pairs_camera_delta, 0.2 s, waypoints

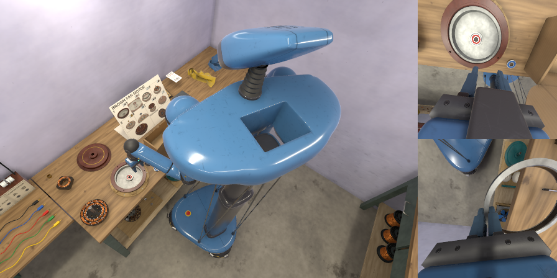R 75 -79 1646, -11 55 83, -94 -32 9, 11. L -405 159 1311, -11 55 83, 63 -61 49, 42. Base. Camera 1380, 11 -55 -83

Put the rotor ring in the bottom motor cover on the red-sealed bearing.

R: position x=+16 y=+45 z=-26 rotation rx=+0.0 ry=-0.5 rz=+0.3 grip=-11 | L: position x=+0 y=+0 z=+0 rotation rx=+0.1 ry=+0.0 rz=+0.0 | base forward=+0 left=+0 turn_left=+0.0
